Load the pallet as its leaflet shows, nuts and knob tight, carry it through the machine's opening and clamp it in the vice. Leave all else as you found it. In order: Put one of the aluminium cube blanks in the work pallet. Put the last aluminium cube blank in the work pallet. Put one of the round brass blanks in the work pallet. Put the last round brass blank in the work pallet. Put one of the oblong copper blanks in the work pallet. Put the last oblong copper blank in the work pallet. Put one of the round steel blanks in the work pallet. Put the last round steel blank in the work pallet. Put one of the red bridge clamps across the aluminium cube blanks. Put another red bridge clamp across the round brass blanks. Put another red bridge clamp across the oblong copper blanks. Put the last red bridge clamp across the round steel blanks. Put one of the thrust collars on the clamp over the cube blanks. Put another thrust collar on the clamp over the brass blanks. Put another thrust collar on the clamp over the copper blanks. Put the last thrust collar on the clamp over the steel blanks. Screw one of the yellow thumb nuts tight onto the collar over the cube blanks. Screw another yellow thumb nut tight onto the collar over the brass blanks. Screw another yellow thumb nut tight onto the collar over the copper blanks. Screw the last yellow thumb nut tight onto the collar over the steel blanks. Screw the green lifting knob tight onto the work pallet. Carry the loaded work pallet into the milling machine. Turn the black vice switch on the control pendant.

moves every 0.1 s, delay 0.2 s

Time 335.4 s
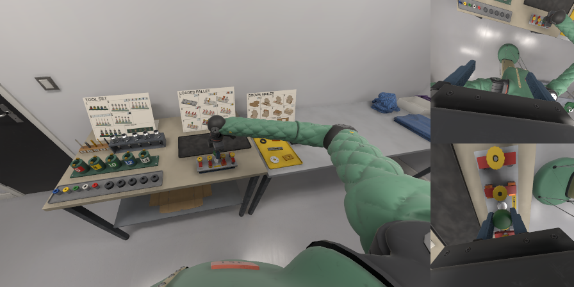C545 R501660382500600500520500402034e623599352 L419471305500600500598500518110e333471232 E490545

R500499499500555500500
R500498499500556500500
R500498499501557500500
R500498500501555500500
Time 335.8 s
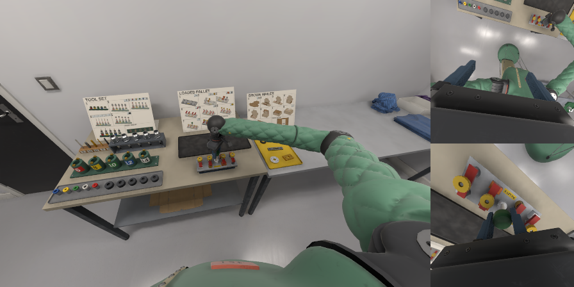C545 R501660382501600499433500426034e622608349 L419471305500600500598500518110e333471232 E490545

R501498500501554499500
R501498500501555499500
R501499499501556499500e492516495
R501499499501555499500
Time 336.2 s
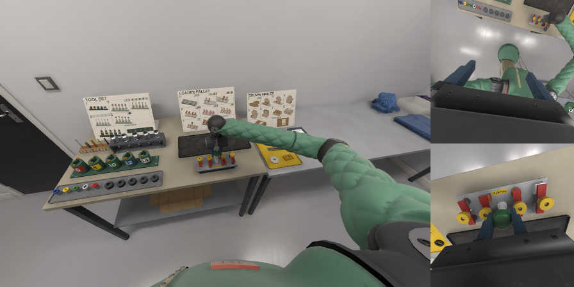C545 R501660382500600499400500499034e621616345 L419471305500600500598500518110e333471232 E490545

R501499499500555499500
R501499499500556499500
R501499499500555499500
R501499499499554499500
